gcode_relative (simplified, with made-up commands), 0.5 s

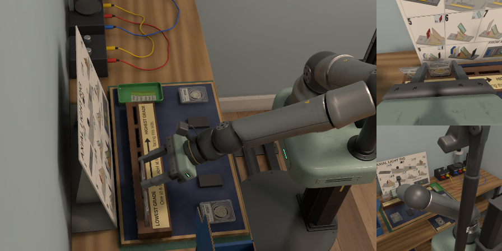R 556 241 936, 86 0 -50, 0 -100 0, 62. Camera 642 1015 2043, -15 -63 -76, -99 14 7

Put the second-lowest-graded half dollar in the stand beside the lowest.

G91 G1 X0.0 Y-0.1 Z-11.4 A0.0 B0.0 C0.0 S51.8
